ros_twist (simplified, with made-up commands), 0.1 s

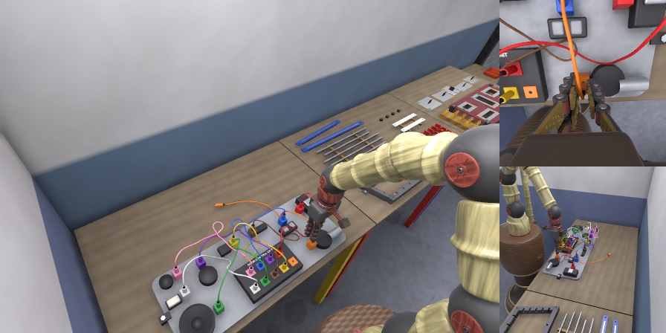R 430 -48 912, 2 -1 -100, 23 -97 1, 12. Base. Camera 31 411 1755, 64 -31 -70, -38 -92 6

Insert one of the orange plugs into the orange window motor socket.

twist: {linear: {x: 0.001, y: -0.003, z: -0.038}, angular: {x: 0.00, y: 0.00, z: 0.00}}
gripper: {position: 0.007}
cmd_vel: {linear: {x: 0.000, y: 0.000}, angular: {z: 0.00}}
